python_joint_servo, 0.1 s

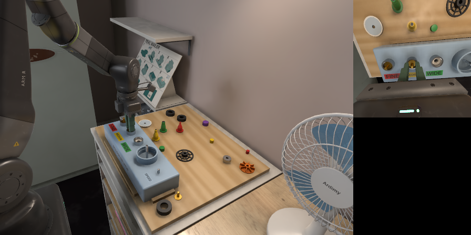R joints -35 31 99 0 50 35, 447 188 989, 0 0 -100, 0 -100 0, 17. Torso joints 508. Base. Camera 200 -486 1464, 48 71 -52, 85 -53 5
arm.servo_j([-0.606, 0.545, 1.724, -0.005, 0.874, 0.609])
arm.gripper.move(0.017)
torso.move(0.508)
base.move(0.000, 0.000, 0.000)

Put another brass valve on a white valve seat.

arm.servo_j([-0.606, 0.544, 1.723, -0.005, 0.875, 0.609])
arm.gripper.move(0.019)
